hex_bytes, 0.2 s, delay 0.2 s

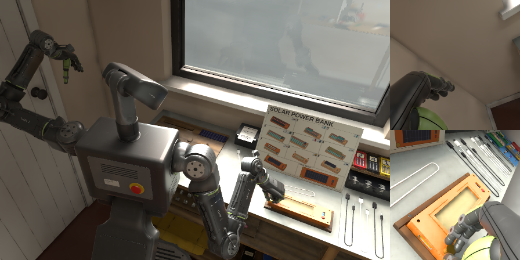R 344 957 761, 3 100 1, 99 -3 -16, 8, tips 15 35 123, 23 59 125, 7 57 125, -10 42 56, -22 42 51. L -529 611 1157, 0 100 0, -24 0 -97, 96, tips 15 12 123, 21 -106 124, 4 -106 125, -13 -107 122, -28 -104 102. Base. Camera 1006, 2 62 79, 100 -3 0

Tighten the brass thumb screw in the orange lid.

8067F77FE8097FBA9EFFF8008008008008008008008008008008008008008008007FB7F9804800800800000800800800800800800800800800800800800800800800800800800
